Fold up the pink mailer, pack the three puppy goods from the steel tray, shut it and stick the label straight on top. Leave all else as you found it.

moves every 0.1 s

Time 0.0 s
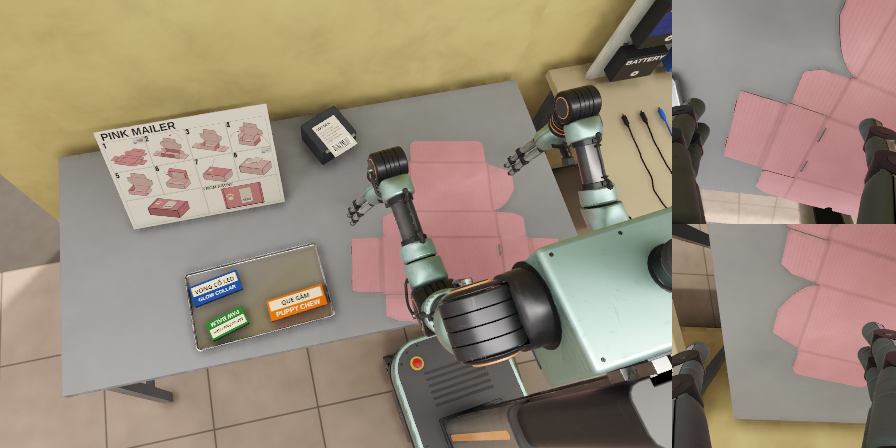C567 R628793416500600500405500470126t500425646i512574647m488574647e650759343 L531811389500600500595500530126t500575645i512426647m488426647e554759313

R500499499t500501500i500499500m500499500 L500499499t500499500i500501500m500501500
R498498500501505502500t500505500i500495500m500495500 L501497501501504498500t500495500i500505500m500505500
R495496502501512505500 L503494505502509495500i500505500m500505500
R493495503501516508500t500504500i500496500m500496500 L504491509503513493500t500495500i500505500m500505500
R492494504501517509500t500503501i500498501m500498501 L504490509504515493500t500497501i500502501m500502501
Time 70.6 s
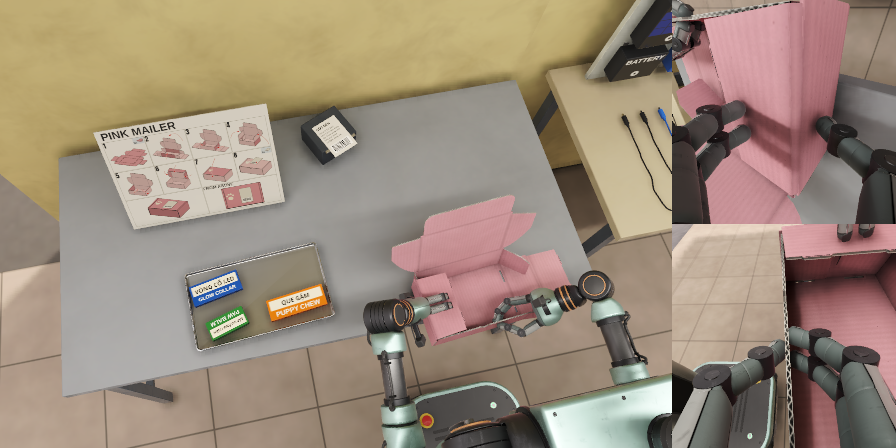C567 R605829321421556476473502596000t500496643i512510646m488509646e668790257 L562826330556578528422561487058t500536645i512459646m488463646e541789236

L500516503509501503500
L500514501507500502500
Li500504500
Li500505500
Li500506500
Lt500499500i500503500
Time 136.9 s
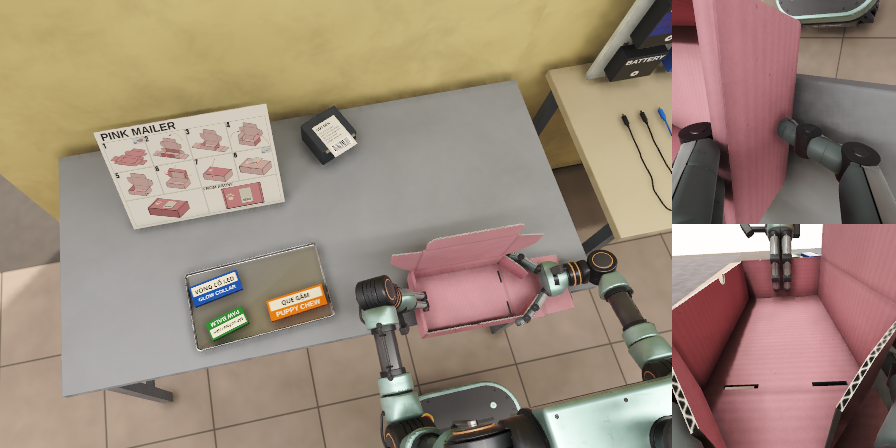C567 R613833344404521483483499598126t500411635i512588637m488586638e680789282 L553838333548587507414549483002t500502639i512483647m488483647e541789251

Rm500487506 L502511498t500497501i500514495m500514495
Rm500486506 L502508498t500500503i500512497m500512497
Rt500506503 L502506498t500502503i500510497m500510497
L502503498t500503504i500509498m500509498
Rm500487506 L502501498t500503504i500508498
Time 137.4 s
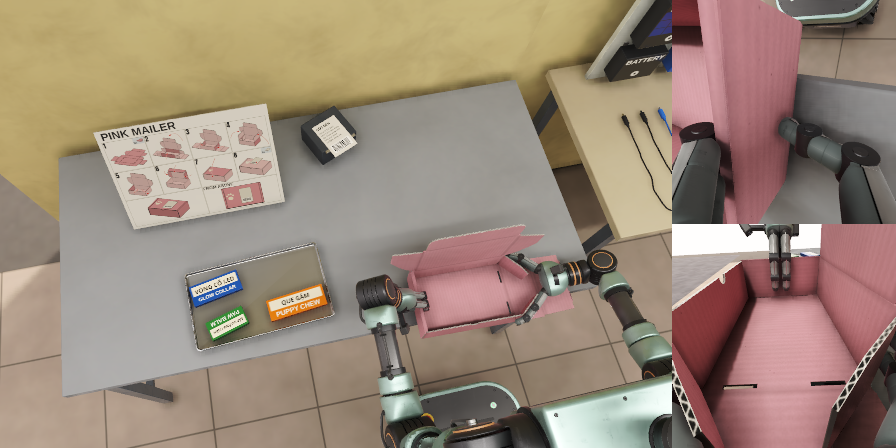C567 R613833345404521483483499599126t500411635i512586638m488585639e680790282 L553838333548587507414549482003t500504640i512484647m488483647e541789251

Lt500503503i500507498m500508498
Rt500506504m500486506 Lt500502502i500506498m500506498
Ri500496502 Li500505498
Lm500505498
Lt500501501i500504498
R498501499
Li500504499m500504499
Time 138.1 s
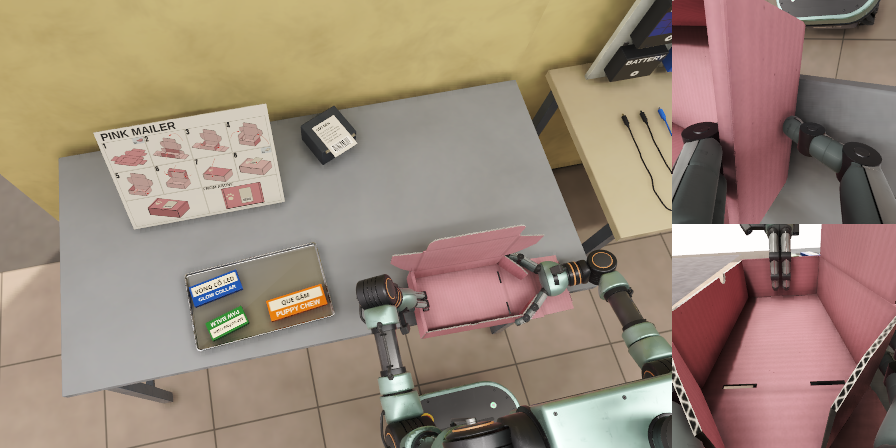C567 R613833345404521483483499599126t500410635i512586638m488584639e680789282 L553838333549587507415549482006t500508642i512485647m488484647e542789251

hold
R498500498 Li500503499
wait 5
R500499499500500500500
hold
hold
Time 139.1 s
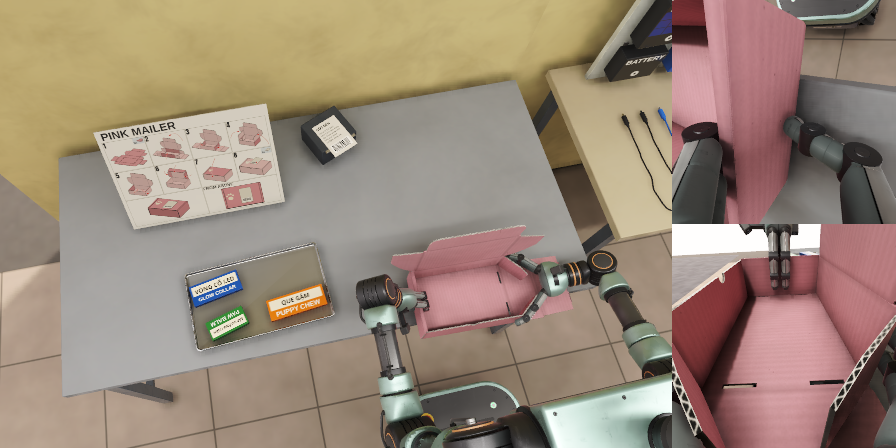C567 R613834344404521484483499599126t500410635i512586638m488584639e680790282 L553838333549587507415549482006t500508643i512485647m488484647e542789251

hold
R500499499500500500500
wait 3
Rt500506503m500488505
Rt500502502i500499501m500495503
Rt500499500i500501500m500501500
Rt500498498i500502498m500502498
Rt500497497i500503498m500503498
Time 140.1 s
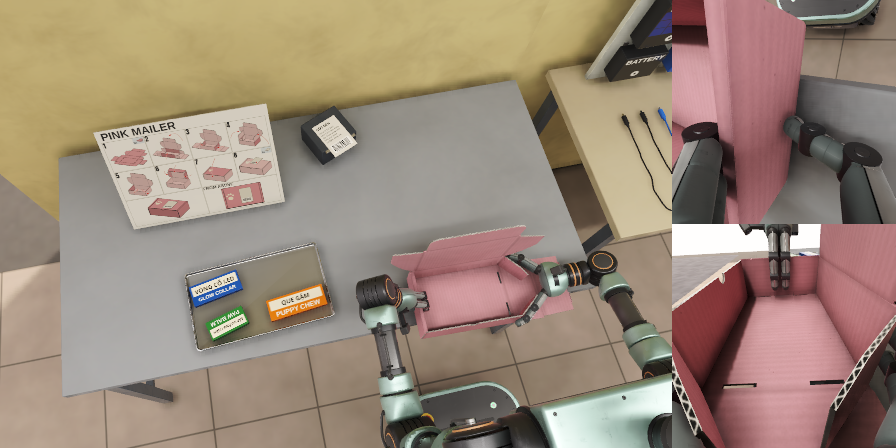C567 R613834344404521484484499599126t500408634i512587637m488586638e680790281 L553838333549587507415549482006t500508643i512485647m488484647e542789251

Rt500496496i500505497m500504497
Rt500491492i500512493m500514492
Rt500490491i500512493m500514492
Rt500490491i500510494
Rm500505497
